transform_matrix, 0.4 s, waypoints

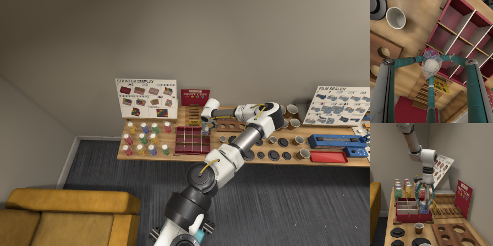R 186 -664 88, 2 0 -100, 88 48 2, 40, tips 0 -26 199, 23 13 199, -24 13 199. Base. Head -59 60. Camera 6 -71 1216, 26 -43 -86, -86 -52 0
matrix: -0.479 0.878 0.021 0.186 0.878 0.479 0.005 -0.664 -0.006 0.020 -1.000 0.088; gripper: 0.040; thumb: 0.000 -0.026 0.199; index: 0.023 0.013 0.199; middle: -0.024 0.013 0.199
base: 0.000 0.000 0.000
head: -1.029 1.039

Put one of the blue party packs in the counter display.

matrix: -0.479 0.878 0.020 0.185 0.878 0.479 0.006 -0.664 -0.005 0.020 -1.000 0.087; gripper: 0.042; thumb: 0.000 -0.028 0.199; index: 0.024 0.013 0.199
